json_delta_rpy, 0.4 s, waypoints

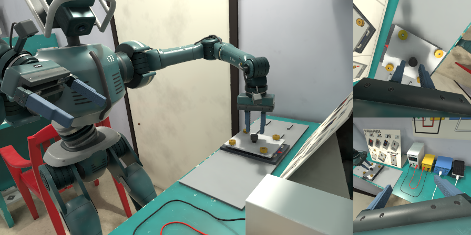R 395 -195 1112, 70 40 -59, 52 -85 4, 110. L 493 328 884, 0 0 -100, -97 -23 0, 35. Base. Camera 810 -392 1234, -64 68 -35, 75 65 -10

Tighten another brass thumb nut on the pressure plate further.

{"right": {"position": {"x": 0.0, "y": 0.0, "z": -0.1}}, "left": {"position": {"x": 36.1, "y": 34.2, "z": -0.1}, "rotation": {"roll": 0.0, "pitch": -0.4, "yaw": 47.1}}, "base": {"forward": 0.0, "left": 0.2, "turn_left": 0.0}}
